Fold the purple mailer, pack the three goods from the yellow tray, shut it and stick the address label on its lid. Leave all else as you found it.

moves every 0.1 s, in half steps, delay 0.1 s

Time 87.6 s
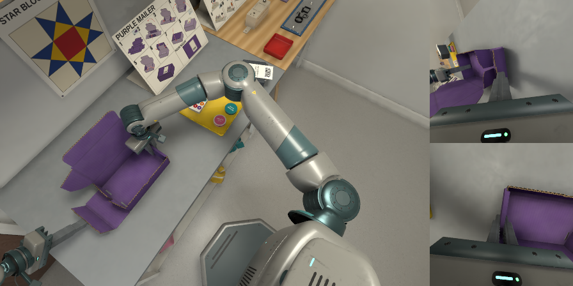C566 R441725342500600501443501418009e521647369 L392712271540573555457568441000e401652157

L503500501500500500540
L503500501500500500540
L503498501500500500531
hold
hold
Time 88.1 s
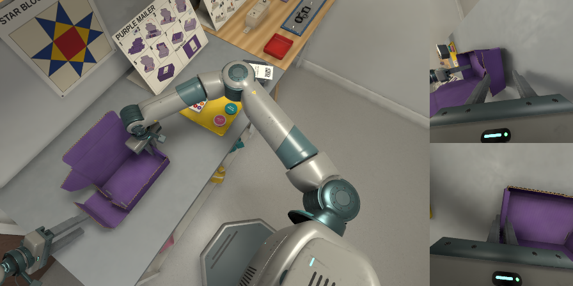C566 R441725342500600501443501418009e521647369 L392712271540573556458568441070e401652157

L512492511505498497500
L529480529515498490500
L545474549523498484500
L553476563527498482500
L554488570523498484500
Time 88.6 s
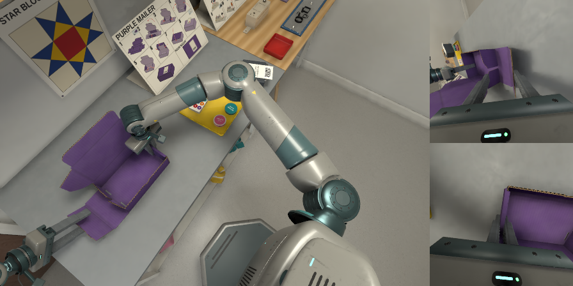C566 R441725342499600501443500418009e521647369 L395710274542568560461573444070e401654156

L553506568517500489500e492528534
L550516567508500494500e490514546
L549516566502500499500
L551510569493500504500
L553508571485500510500
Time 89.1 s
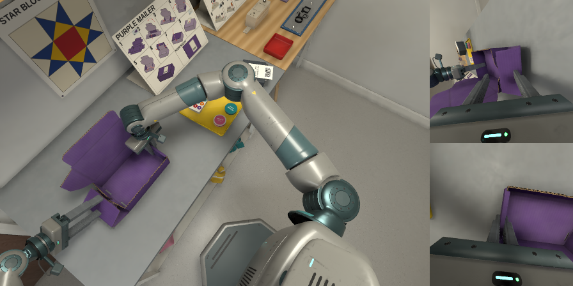C566 R441725342500600501443501418009e521647369 L404711287546559567466581452070e400657162

L545508559472500519500
L536510546455500530500
L525514529443500541500e508372633
L513518520435500546500e521360650
L507524510433500550500
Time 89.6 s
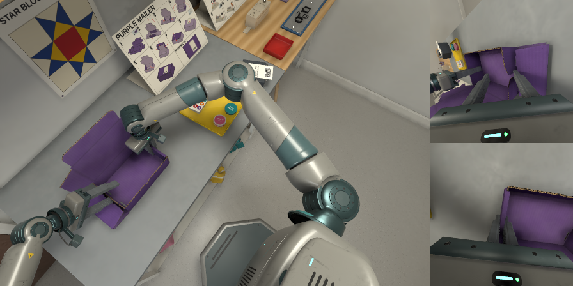C566 R441725342500600501443500418009e521647369 L413713298537577552456564437070e398644180

L501528504433498550500
L495534496439498546500
L488538486449498539500
L480536475461500529500
L475530466473500521500e523482555
